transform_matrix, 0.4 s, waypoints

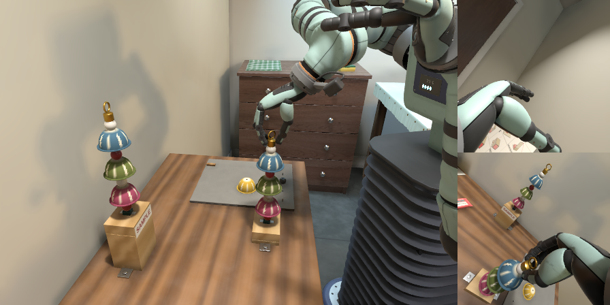R 522 76 239, 0 0 -100, 91 -42 0, 11, tips 11 28 105, 21 54 106, 5 49 104. L 545 316 475, 94 -35 1, -33 -88 -34, 81, tips 13 10 103, 18 -89 104, 3 -90 105. Base. Camera 690 601 483, -13 -88 -45, -99 16 -1
right matrix: 0.417 0.909 -0.003 0.522 0.909 -0.417 -0.001 0.076 -0.002 -0.002 -1.000 0.239; gripper: 0.011; thumb: 0.011 0.028 0.105; index: 0.021 0.054 0.106; middle: 0.005 0.049 0.104
left matrix: -0.126 -0.329 0.936 0.545 -0.317 -0.880 -0.352 0.316 0.940 -0.341 0.007 0.475; gripper: 0.081; thumb: 0.013 0.010 0.103; index: 0.018 -0.089 0.104; middle: 0.003 -0.090 0.105
base: 0.000 0.000 0.000

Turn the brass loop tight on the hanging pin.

right matrix: -0.342 0.940 -0.010 0.523 0.940 0.342 -0.003 0.073 0.000 -0.010 -1.000 0.238; gripper: 0.020; thumb: 0.012 0.023 0.105; index: 0.020 0.056 0.105; middle: 0.005 0.055 0.105
left matrix: -0.133 -0.335 0.933 0.546 -0.311 -0.880 -0.360 0.315 0.941 -0.338 0.013 0.475; middle: 0.003 -0.089 0.105
